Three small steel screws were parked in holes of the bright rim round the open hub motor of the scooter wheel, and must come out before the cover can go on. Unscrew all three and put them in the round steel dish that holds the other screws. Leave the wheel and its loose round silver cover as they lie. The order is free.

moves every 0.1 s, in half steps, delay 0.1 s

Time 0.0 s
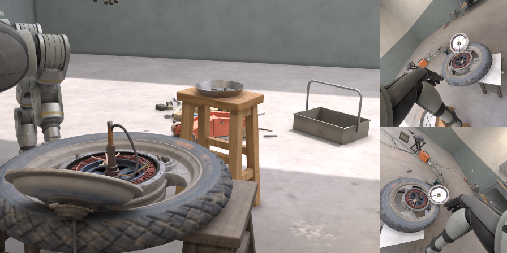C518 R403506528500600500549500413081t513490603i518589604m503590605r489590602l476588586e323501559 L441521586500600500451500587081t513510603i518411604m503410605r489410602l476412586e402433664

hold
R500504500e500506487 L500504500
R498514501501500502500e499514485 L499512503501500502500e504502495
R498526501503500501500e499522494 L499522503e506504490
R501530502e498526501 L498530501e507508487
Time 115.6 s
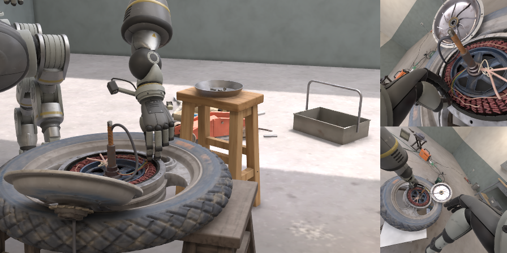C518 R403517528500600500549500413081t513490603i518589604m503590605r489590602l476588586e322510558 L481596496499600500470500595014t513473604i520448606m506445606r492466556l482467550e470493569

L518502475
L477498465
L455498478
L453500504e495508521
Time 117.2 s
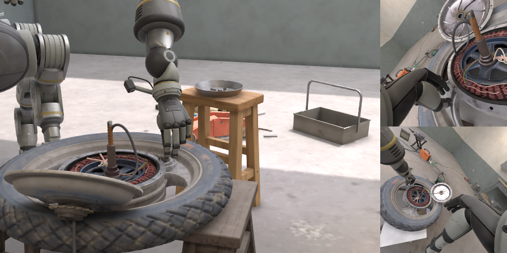C518 R403517528500600500549500413081t513490603i518589604m503590605r489590602l476588586e322510558 L489596498500600500469500595013t513474605i520448605m505448605r492466556l482467550e472491568

L470498464
L451498480
L452500507
L469502523t505497500
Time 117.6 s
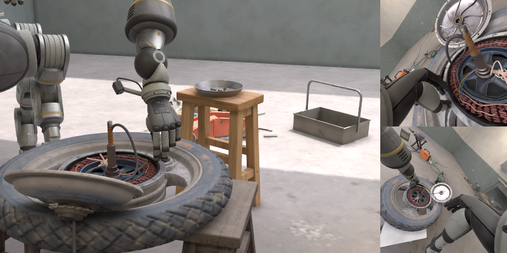C518 R403517528500600500549500413081t513490603i518589604m503590605r489590602l476588586e322510558 L482595492500600500469500595015t510476605i520448605m505448605r492466556l482467550e470491564

L522500534t501498500
L559498526t500499500
L553502502
L517502473
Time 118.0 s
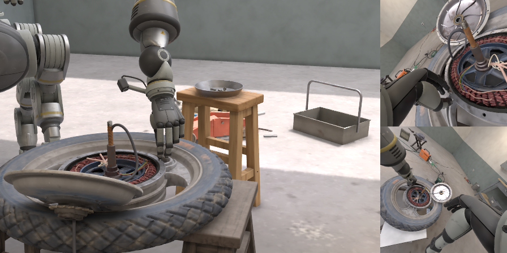C518 R403517528500600500549500413081t513490603i518589604m503590605r489590602l476588586e322510558 L487595497500600500469500595014t513473605i520446606m505447605r492466556l482467550e471491569

L476500463
L453500479
L453500504e498508522
L469500523t505497499
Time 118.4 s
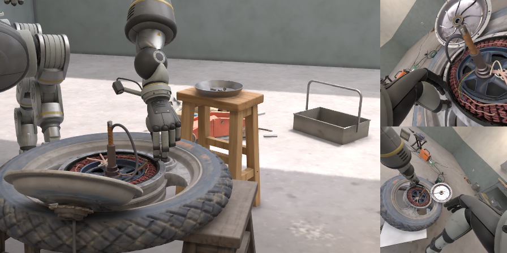C518 R403517528500600500549500413081t513490603i518589604m503590605r489590602l476588586e322510558 L481595492500600500469500595015t510475605i520448605m505448605r492466556l482467550e470492564

L524498533t502499500
L559498526
L555502501
L516504474t499500500
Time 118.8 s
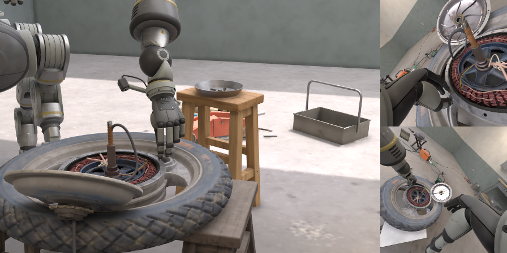C518 R403517528500600500549500413081t513490603i518589604m503590605r489590602l476588586e322510558 L487595497500600500469500595014t513474605i520447606m505447605r492466556l482467550e472491568

L476498463
L455498478
L453500504t502499500
L469500523
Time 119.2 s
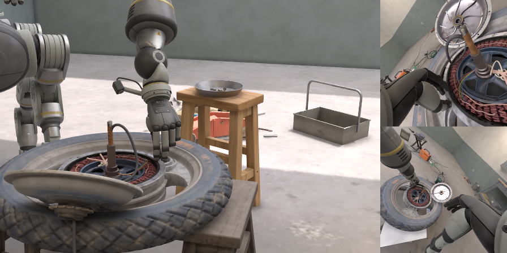C518 R403517528500600500549500413081t513490603i518589604m503590605r489590602l476588586e322510558 L482595492500600500469500595015t510476605i520448605m505448605r492466556l482467550e471491564

L522500534
L559500526
L553502502
L517502473
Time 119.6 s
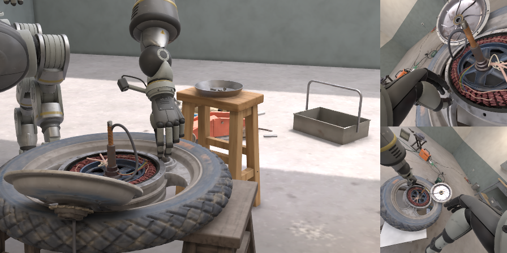C518 R403517528500600500549500413081t513490603i518589604m503590605r489590602l476588586e322510558 L487595497500600500469500595014t513473605i520446606m505447605r492466556l482467550e472491569

L476498463
L455498478
L453500504e497508520
L469500523e501504531
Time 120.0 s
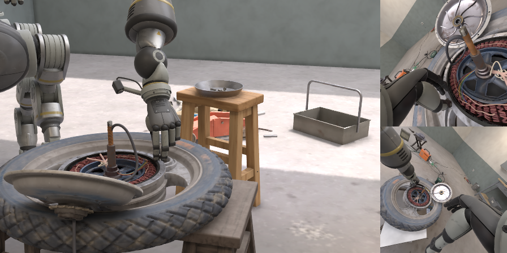C518 R403517528500600500549500413081t513490603i518589604m503590605r489590602l476588586e322510558 L482594492500600500469500595015t511475605i520448605m505448605r492466556l482467550e471491565

L522500534e509494527
L560500525e513488502
L555502501e509490477
L516502474e497496463
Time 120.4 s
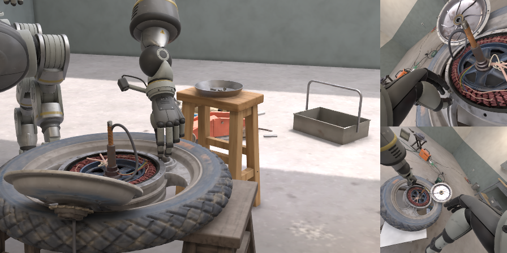C518 R403517528500600500549500413081t513490603i518589604m503590605r489590602l476588586e322510558 L487595497500600500469500595014t513473605i520446606m505447605r492466556l482467550e472491568

L474498464
L455498478
L453500504
L470502525
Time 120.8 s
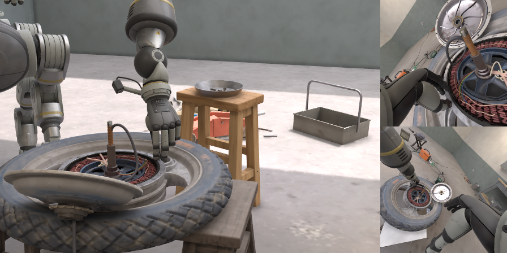C518 R403517528500600500549500413081t513490603i518589604m503590605r489590602l476588586e322510558 L481594492500600500469500595015t511475605i520448605m505448605r492466556l482467550e471491564

L523500535
L559498523
L555502501
L516502474
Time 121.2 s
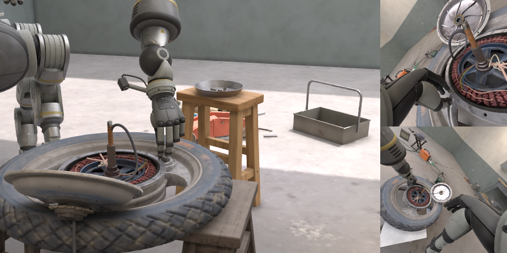C518 R403517528500600500549500413081t513490603i518589604m503590605r489590602l476588586e322510558 L487594497500600500469500595014t513473605i520447606m505447605r492466556l482467550e472490569

L476498463
L458498475
L464500487
hold
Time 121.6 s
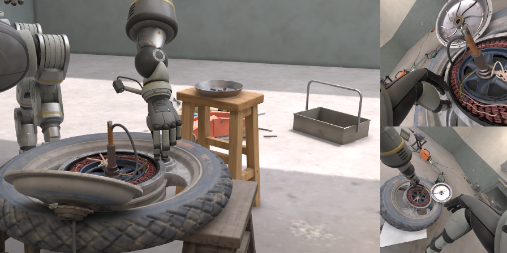C518 R403517528500600500549500413081t513490603i518589604m503590605r489590602l476588586e322510558 L482594491500600500469500595016t510476605i520448605m505448605r492466556l482467550e471491564

hold
hold
L496500509
L496502518
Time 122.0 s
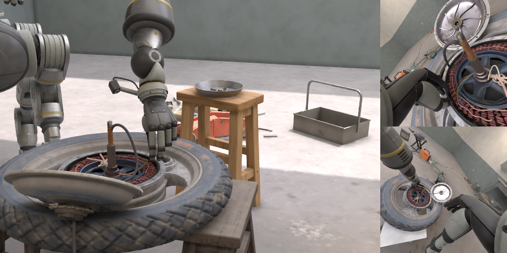C518 R403517528500600500549500413081t513490603i518589604m503590605r489590602l476588586e322510558 L481594491500600500469500595013t513473605i520448605m505448605r492466556l482467550e471491564

L508506520
L519508515500506500500
L515506508500542500500
L507502501500578500500
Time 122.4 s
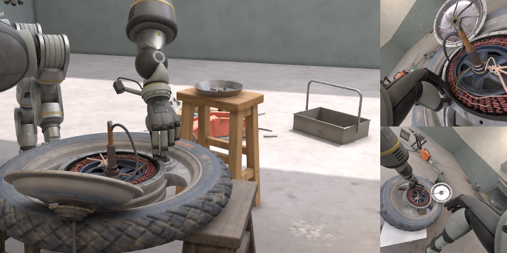C518 R403517528500600500549500413081t513490603i518589604m503590605r489590602l476588586e322510558 L483596495500600500476500597013t513473605i520448605m505448605r492466556l482467550e471491566

L506500499500582500500e496486441
L504498500500576500500
L500500504501564502500
L500498500501534502500
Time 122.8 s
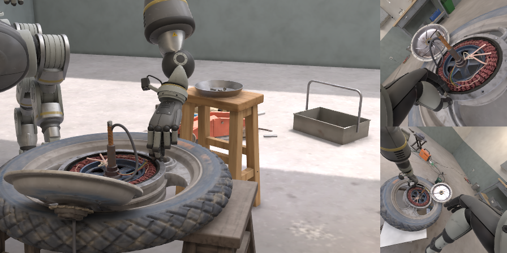C518 R403517528500600500549500413081t513490603i518589604m503590605r489590602l476588586e322510558 L484596495500600500534500594013t513473605i520448605m505448605r492466556l482467550e470489555

hold
L500500500500500500500
Lt500497500i500503500m500502500
Lt500494500i500505500m500505500
Li500506500
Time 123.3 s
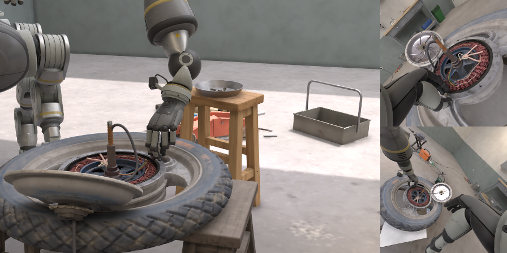C518 R403517528500600500549500413081t513490603i518589604m503590605r489590602l476588586e322510558 L484596495500600500543500590012t513473605i520448605m505448605r492466556l482467550e467490551

Lt500494500i500506500m500505500
Lt500494500i500506500m500505500
Lt500497499i499503499m500501500
Lt501493497i499503498m500502498r500500499l501500499
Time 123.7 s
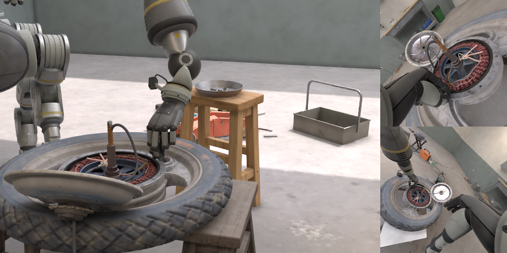C518 R403517528500600500549500413081t513490603i518589604m503590605r489590602l476588586e322510558 L484596495500600500543500590002t513468606i521455606m505453606r492466556l482467550e467490551

Lt501490495i498504497m499504497r500500497l501500498
L502500499500490500500t501492497i499501499m500503498
L500500500500462500500i500499499l500500498
L499498498500436500500i500501499r500500498l500500498
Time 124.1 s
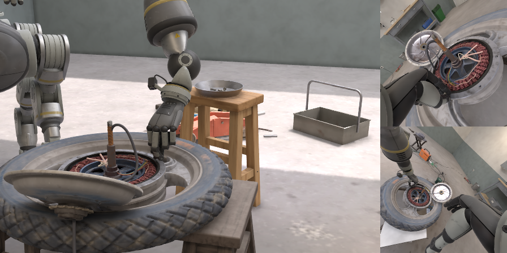C518 R403517528500600500549500413081t513490603i518589604m503590605r489590602l476588586e322510558 L484596495500600500540500592000t513466604i519457605m505454605r492466553l482467549e467490551

L499496498500420500500r500500498
L498498496499412498500r500500498l500500498
L498498496499408498500i499502499r500500498
L499498498500406500500t500492497i499502499l500499498
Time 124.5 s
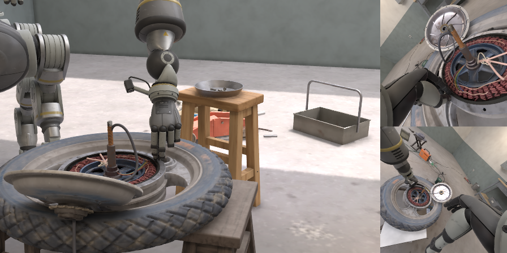C518 R403517528500600500549500413081t513490603i518589604m503590605r489590602l476588586e322510558 L484596495500600500484500599000t513467604i520457605m506454605r492466551l482467546e472490563

L499498498500406500500t500491497m499503499r500499498
L500498500499406498500l501499498
L502498499499406498500r500499498l500499499e449534475
L502498499501406497500t500493497l500499499
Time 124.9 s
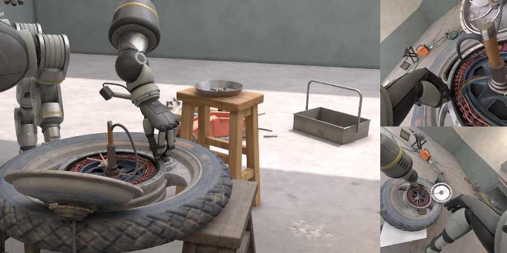C518 R403517528500600500549500413081t513490603i518589604m503590605r489590602l476588586e322510558 L483596495499600500423499563000t513466604i519456605m505453605r492466549l482466544e462500569

L504498498501406497500t500495498m500502499r500499499
L502498499502406499500
L500498500502434499500r500499501l500500501
L499500503502474499500i500501500
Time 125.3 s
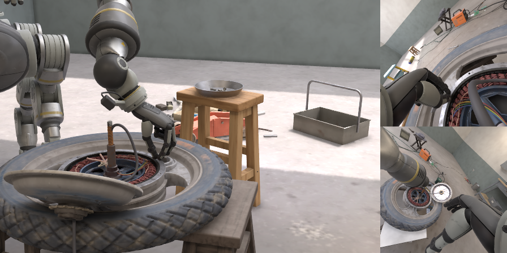C518 R403517528500600500549500413081t513490603i518589604m503590605r489590602l476588586e322510558 L484596494499600499400499496000t513467604i519456605m505454605r492465548l482465543e450504557

Ll500501501
Lt500493498i499503499
Lm500503499
Lt500495498i499502499m500502499r500501501
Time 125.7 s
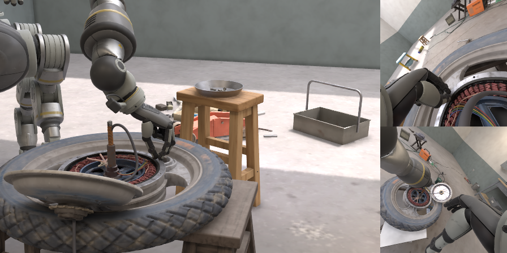C518 R403517528500600500549500413081t513490603i518589604m503590605r489590602l476588586e322510558 L483596494500600500401500484000t514466604i520456605m505453605r492464549l482466544e448504553

L501498502t499501499i500497500m501498499r500502503l500500501
Lt499506500i500493500m501495500r499500504l501501505
Lt499507500i500493500m500495500r500501505
Lt499506501i500494500m500496501
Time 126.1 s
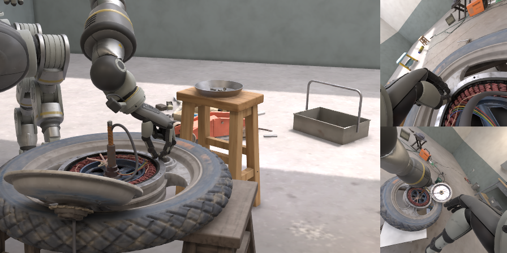C518 R403517528500600500549500413081t513490603i518589604m503590605r489590602l476588586e322510558 L484596494500600500401500484004t513469604i520452605m505451605r492466551l482466546e448504553

Li500497500
Lt500501500i500499500r500500501l500500501
L499500498500502500500i500501500
L500500500500528500500e522498525
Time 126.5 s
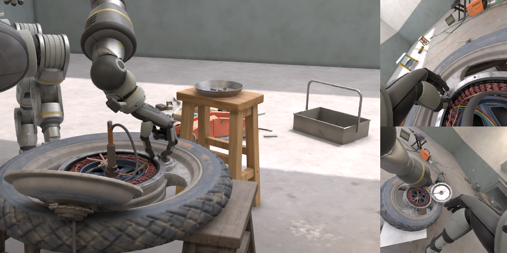C518 R403517528500600500549500413081t513490603i518589604m503590605r489590602l476588586e322510558 L484596494500600500401500485014t512474605i520447605m505448606r492466555l482467550e448504554

L500500500500568500500
L502502504500590500500
L499500503498594501500
L498500501498594501500e556470543
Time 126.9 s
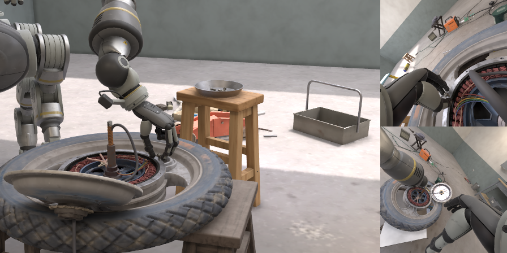C518 R403517528500600500549500413081t513490603i518589604m503590605r489590602l476588586e322510558 L484596494500600500404500527013t513474604i520448605m505447606r492466555l482467550e455503563

L500500500500596500500
L503500501500596500500
L501500502499596503500
L500500500499594503500
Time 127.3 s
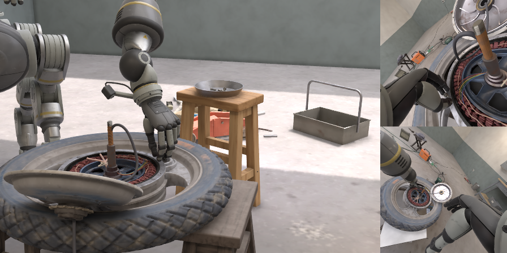C518 R403517528500600500549500413081t513490603i518589604m503590605r489590602l476588586e322510558 L484596495501600500445500584013t513474604i520448605m505447606r492466555l482467550e466496569

L504498500498594501500
L507496501500586500500e506474434
L506496499500576500500
L500500500501568502500
